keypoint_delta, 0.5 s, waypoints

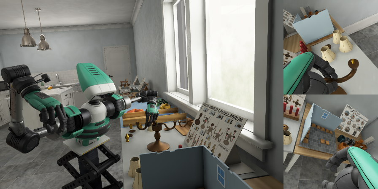R -310 188 589, 0 100 1, 96 1 -29, 27, tips 15 26 124, 24 68 126, 7 68 126, -10 40 67, -21 39 59. L 4 374 1118, -28 95 -12, -17 7 98, 3, tips 15 -36 124, 23 -53 125, 6 -56 125, -11 -43 56, -22 -41 51. Base. Camera 538, -1 16 99, 100 8 0

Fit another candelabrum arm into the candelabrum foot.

R500500500504500499496500501t500500500m500501500r500500500l500500500 L501504501499499495498500504t501491497i499505498m500503499r500500500l500500500 B500500500
